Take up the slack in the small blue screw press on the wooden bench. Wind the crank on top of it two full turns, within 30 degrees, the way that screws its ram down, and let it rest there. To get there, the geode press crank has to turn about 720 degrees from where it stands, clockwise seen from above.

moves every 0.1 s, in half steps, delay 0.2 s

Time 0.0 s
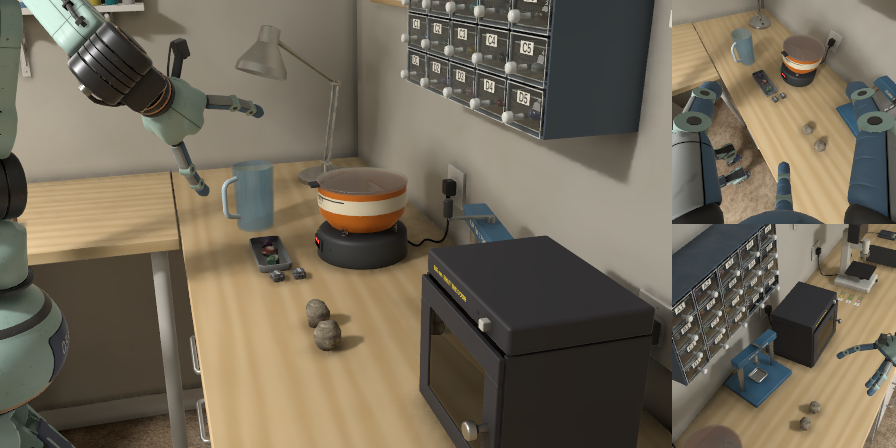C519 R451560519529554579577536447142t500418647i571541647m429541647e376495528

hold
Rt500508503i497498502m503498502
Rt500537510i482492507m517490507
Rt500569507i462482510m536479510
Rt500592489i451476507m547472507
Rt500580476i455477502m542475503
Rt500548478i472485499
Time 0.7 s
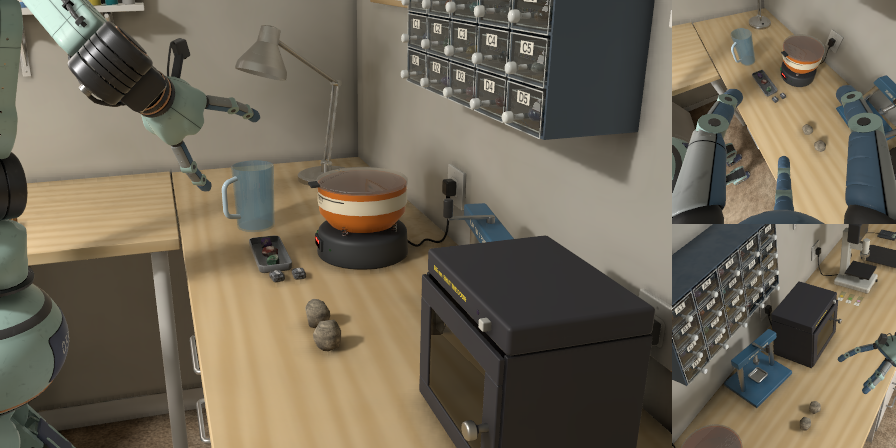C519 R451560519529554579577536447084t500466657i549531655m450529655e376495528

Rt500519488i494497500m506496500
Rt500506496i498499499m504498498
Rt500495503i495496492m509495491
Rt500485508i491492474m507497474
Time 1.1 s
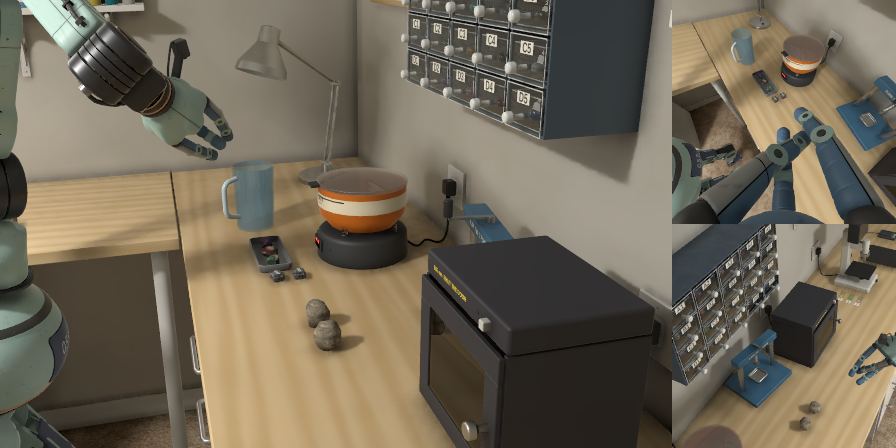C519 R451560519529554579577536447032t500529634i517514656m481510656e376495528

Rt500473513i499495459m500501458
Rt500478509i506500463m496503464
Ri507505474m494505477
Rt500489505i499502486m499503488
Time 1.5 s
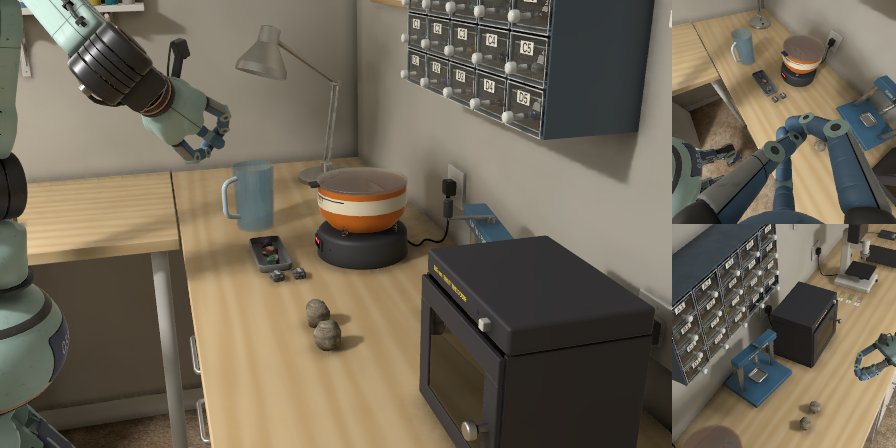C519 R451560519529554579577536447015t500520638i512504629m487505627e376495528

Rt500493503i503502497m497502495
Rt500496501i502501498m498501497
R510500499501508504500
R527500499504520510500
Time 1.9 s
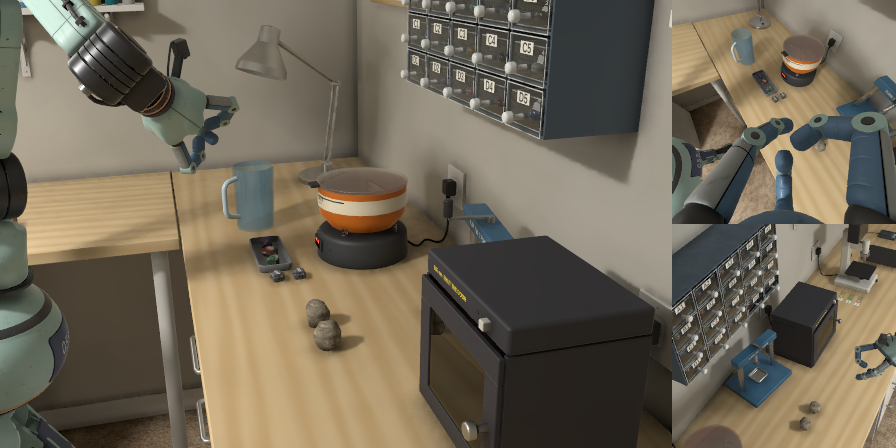C519 R451560519529554579577536447009t500502646i515508610m484509609e376495528

R544502499508532514500
R557502497510540518500
R562504497511546523500
R565504497511548523500
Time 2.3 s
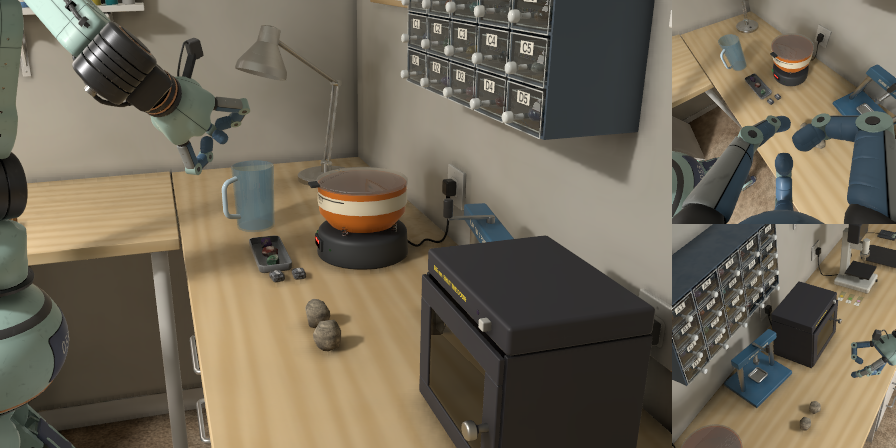C519 R459560519538554575563545436009t500500647i516509608m484509608e377495528

R565506497511548523500
R565506497511548523500
R565508497510550521500
R566510499510550521500
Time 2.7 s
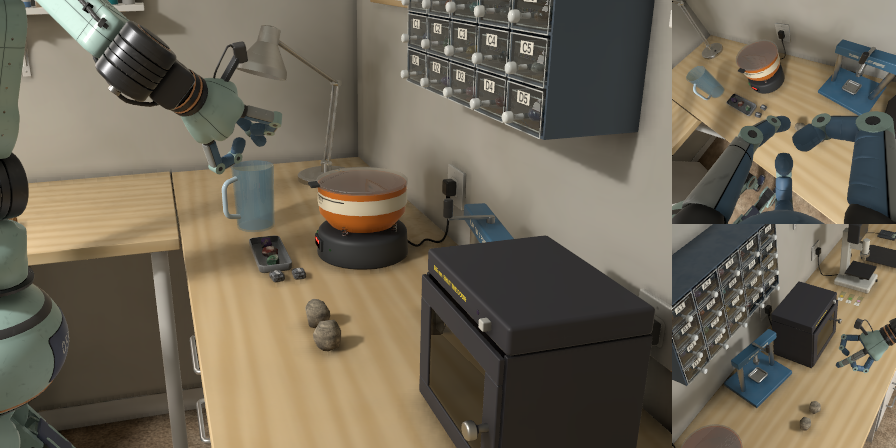C519 R473562518552556564528560425009t500500647i516509608m484509608e378496529

R566510499511548523500
R565510497511548523500
R566512499511550523500
R566514499510548521500
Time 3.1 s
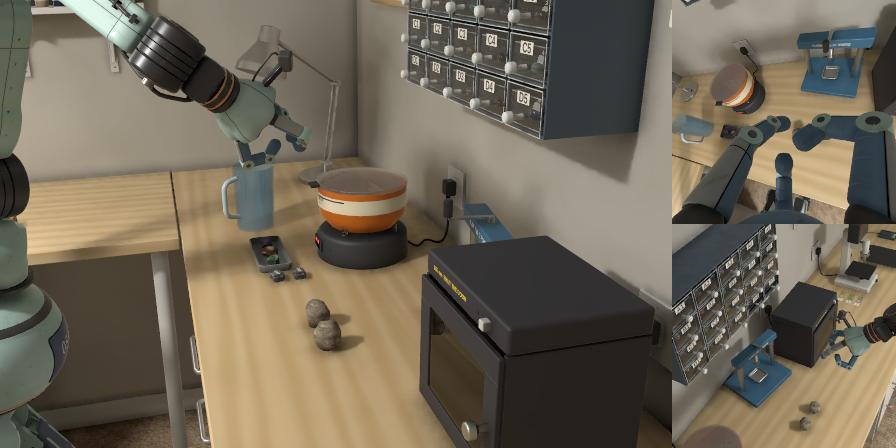C519 R488564517562562548489567427009t500500647i516509608m484509608e380496531

R566516499510548521500
R568518497511548523500
R569518499511550523500
R569520499511550523500
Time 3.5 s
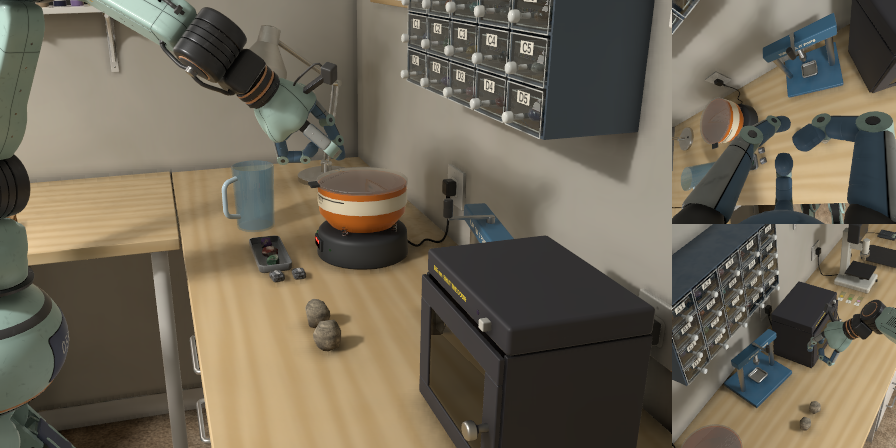C519 R503568517564570531453568443009t500500647i516509608m484509608e387499531

R568520497511548523500
R568522497511548523500
R559520497508542520500
R547516499506532514500
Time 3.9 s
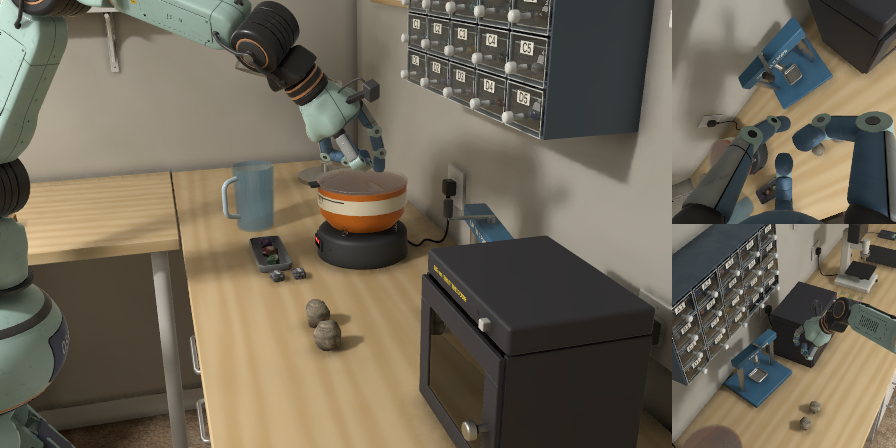C519 R518572516558580514425560471009t500500647i516509608m484509608e401507530

R527510499504520507500
R508504500503510503500
R500500500
hold
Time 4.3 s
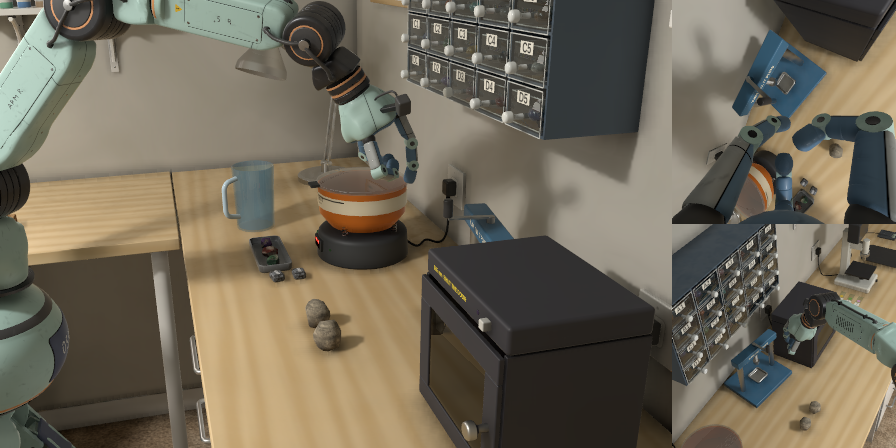C519 R526576515552585506416553489009t500500647i516509608m484509608e409513530

hold
R514512497
R537528494500500497500
R557544494500500494500
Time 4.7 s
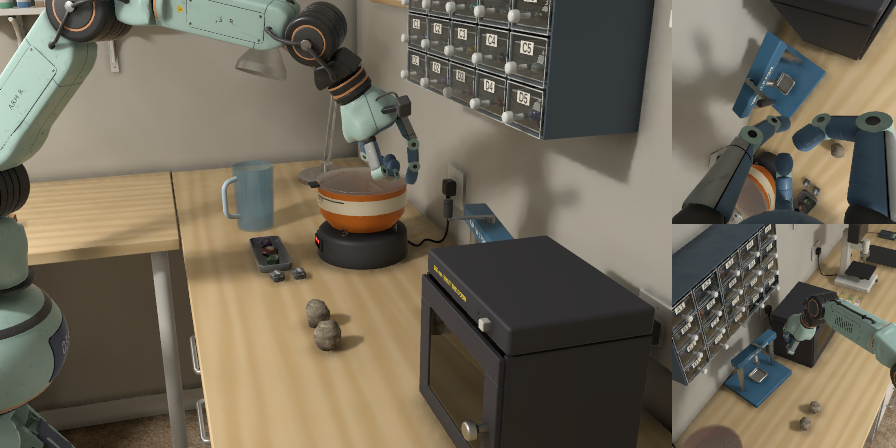C519 R527576515552585506416553490009t500500647i516509608m484509608e410513530

R565552497501500493500
R558550507503500492500
R545544517501500490500
R520528534
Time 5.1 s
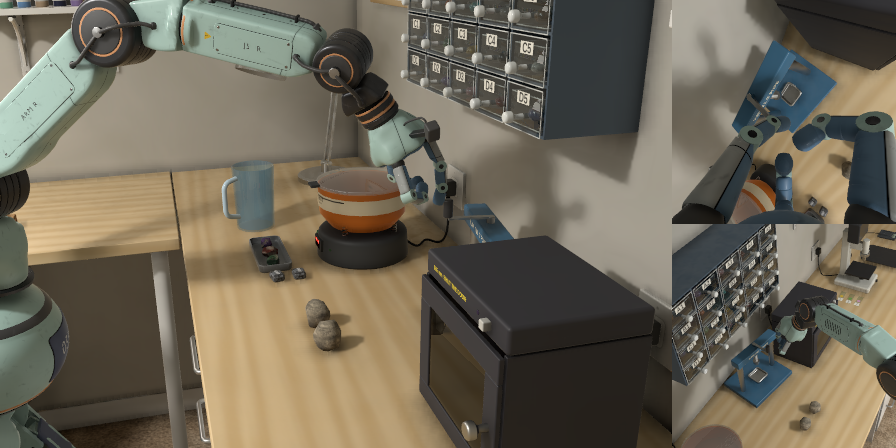C519 R540587515556583507418556490009t500500647i516509608m484509608e420524528

R497512554
R493500569500500494500
R501498581500500492500
R522502582501500487500
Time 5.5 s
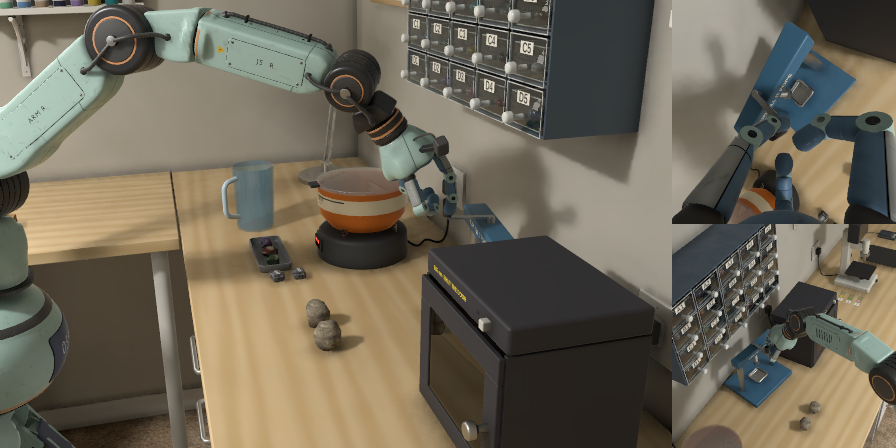C519 R542590526559580507420560490009t500500647i516509608m484509608e420523533

R544504575503500483500
R561504558503498477500
R573502540503498475500
R582502517503500475500
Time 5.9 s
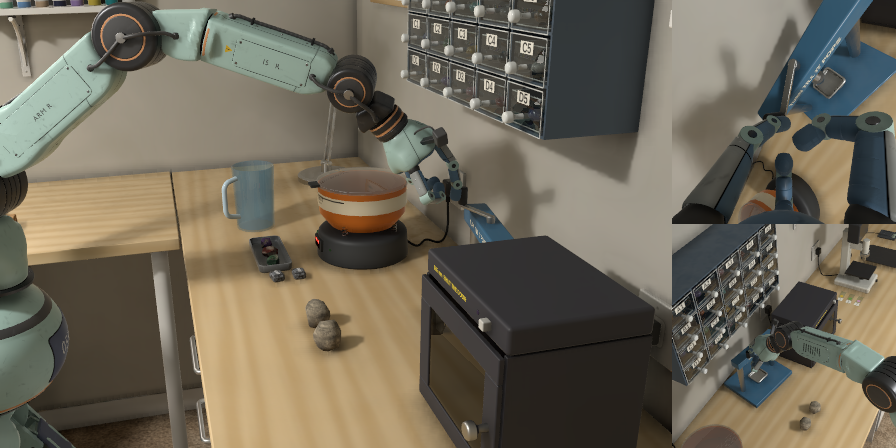C519 R550591542569572508428569491010t500501646i516509608m484509608e422526539

R585502497503500475500t500499501
R581502473503500477500
R572502451503500480500
R555502431503500486500
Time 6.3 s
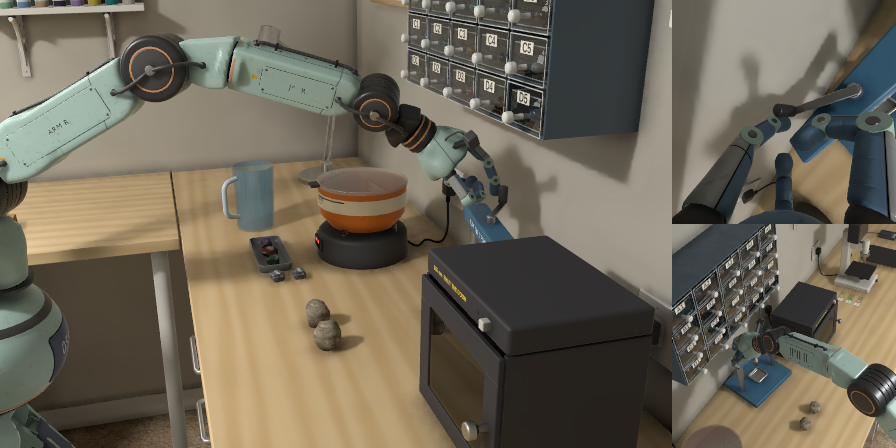C519 R568591542580559510441581493009t500500647i516509608m484509608e432541538

R538502419t500499500
R516498414500500500500
R493498414497500506500
R470498419499500513500
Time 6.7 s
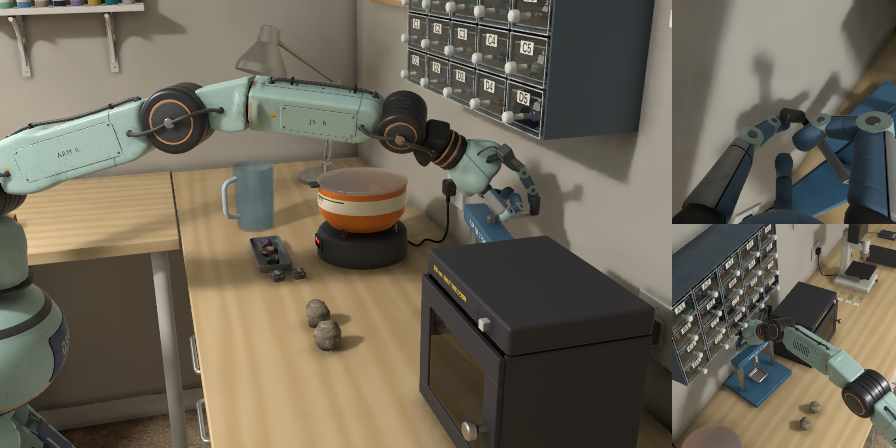C519 R577591526583555511445584494010t500500647i516509608m484509608e438558529

R452498429499500518500
R436496445497500523500
R422496465496500527500t500501499
R414496490496500527500
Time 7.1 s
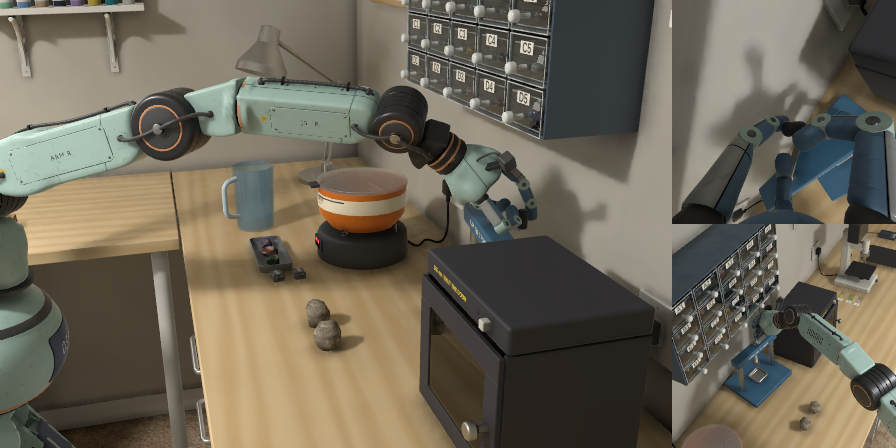C519 R568591511575565510436576492010t500499647i516509608m484509608e435551522

R415498511497500525500
R424498534499500521500
R432498554499500518500t500502500
R448498572499500513500
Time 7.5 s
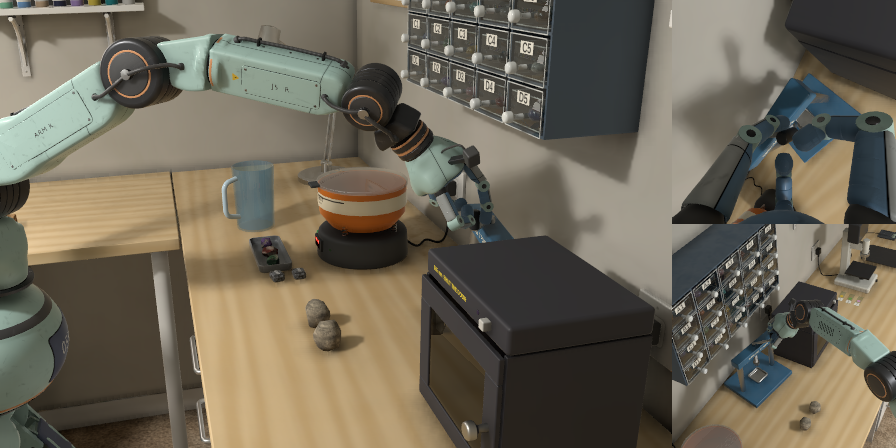C519 R549591512563577508424564490010t500499647i516509608m484509608e425532525

R469500582
R491502588500500497500
R514502585501500490500
R535502578503500486500
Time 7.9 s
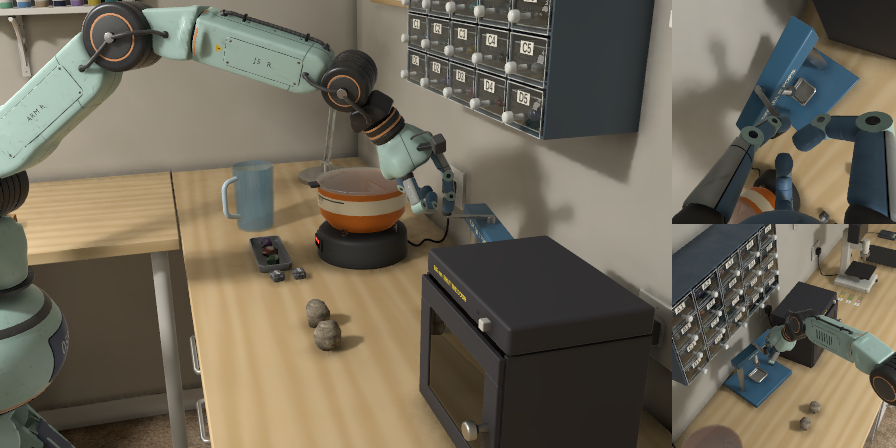C519 R542590529560579507421561490010t500501647i516509608m484509608e419522534

R554502568503500480500
R569502550503500477500t500499500
R581502530503500475500
R585504506503500475500
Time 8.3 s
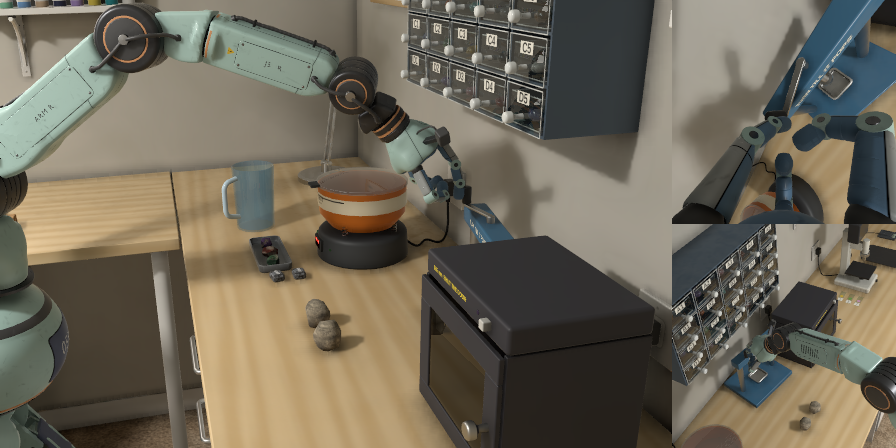C519 R552591543570571509430571492010t500502646i516509608m484509608e423527539

R582504480503500475500t500498500
R576502458503500477500
R565500438503500483500
R547500425501500490500t500499501
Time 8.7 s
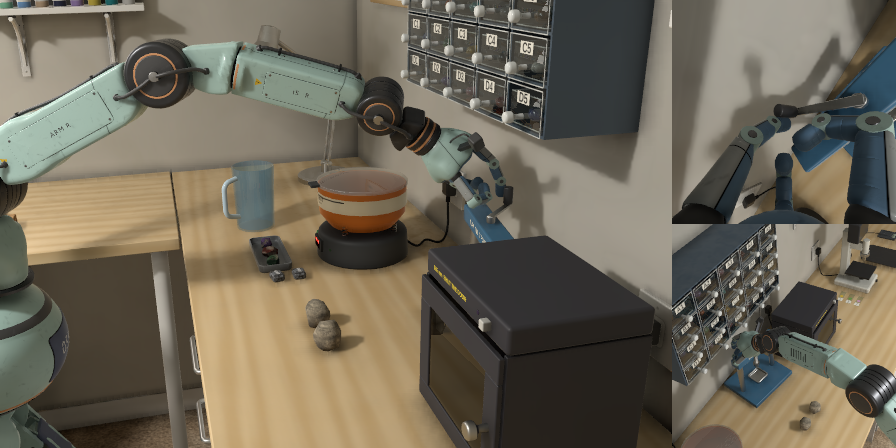C519 R570591541581557510443582493010t500500646i516509608m484509608e433543537

R527500417t500499501
R503498412499500504500
R482498414497500511500
R461498424499500516500
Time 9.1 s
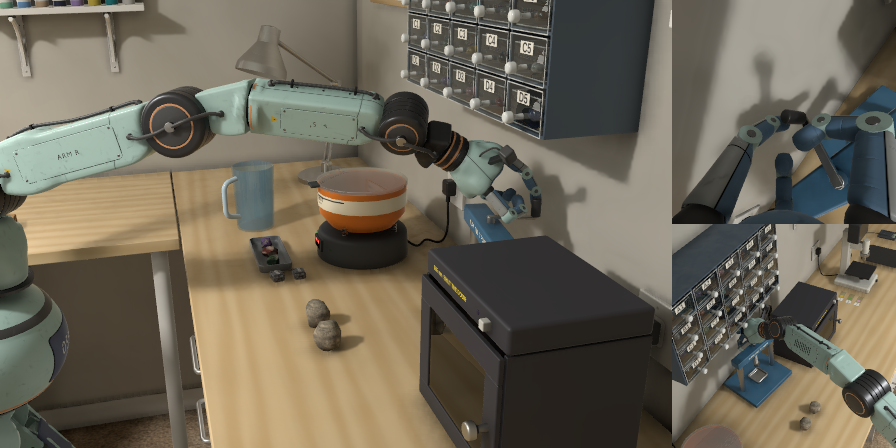C519 R577591524583556510445583493010t500499647i516509608m484509608e439559528

R441498438499500521500
R427496457497500525500
R418496477496500527500t500501500
R415498503497500525500
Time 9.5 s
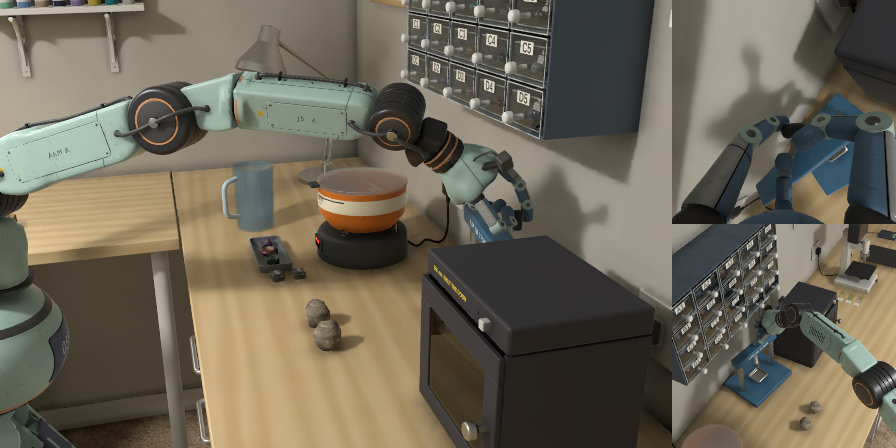C519 R565591509574567509433574492010t500499647i516509608m484509608e434548522

R417498524499500524500
R431498541497500520500t500502499
R448498549497500514500
R465500547500500508500
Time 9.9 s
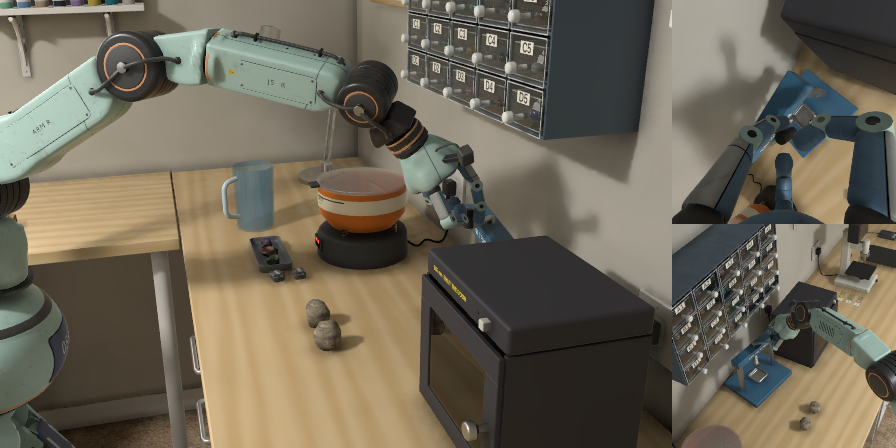C519 R547590513562578508422562490010t500499647i516509608m484509608e424530526

R479500538500500506500
R490500524
hold
hold
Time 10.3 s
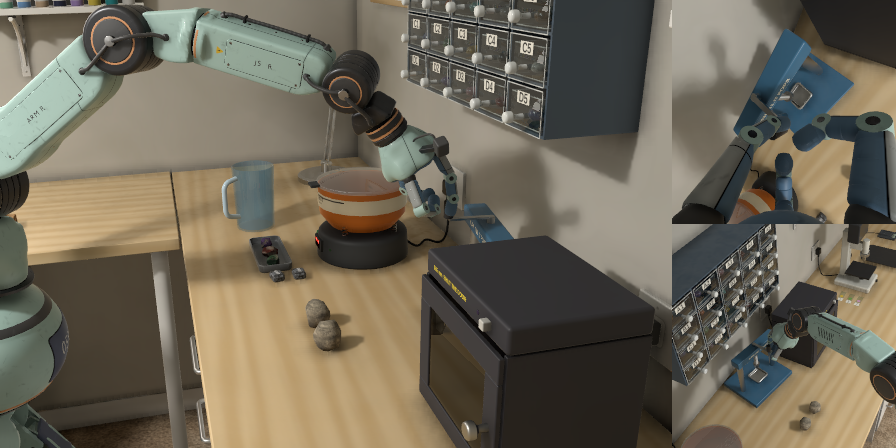C519 R542590521559581507420559490009t500500647i516509608m484509608e420524530

R500498497
R492484489500500503500
R482464479500500506500
R463444472500500506500
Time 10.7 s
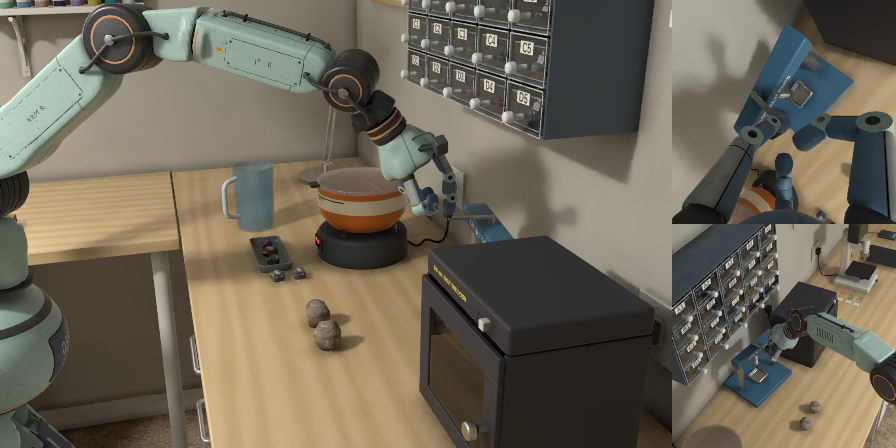C519 R541589520558581507419558490010t500500647i516509608m484509608e420524530

R445432473500500506500
R434430479500500506500
R434434484499500504500
R443444489499500504500
